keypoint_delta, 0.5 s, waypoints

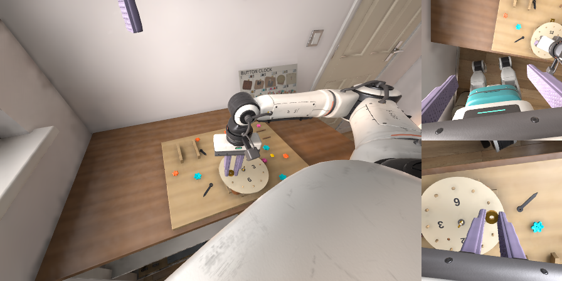R 73 433 284, -1 100 0, -100 -1 -6, 22. L -139 10 152, 0 100 0, 80 0 60, 128. Base. Camera 541, 0 70 72, 100 0 0

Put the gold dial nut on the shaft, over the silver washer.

R555500541480500524521501476 L500500500500500500500500500 B500500500
